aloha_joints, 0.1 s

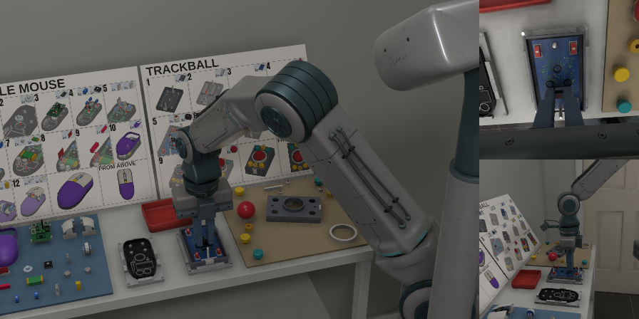R joints -40 34 -31 105 23 48 16, 539 135 869, -1 0 -100, -33 -95 0, 11. Torso joints 452. Camera -543 784 1857, 70 -47 -54, -57 -82 -2
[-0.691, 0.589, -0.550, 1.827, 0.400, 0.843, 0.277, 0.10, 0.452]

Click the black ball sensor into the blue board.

[-0.703, 0.603, -0.565, 1.835, 0.424, 0.832, 0.258, 0.00, 0.452]
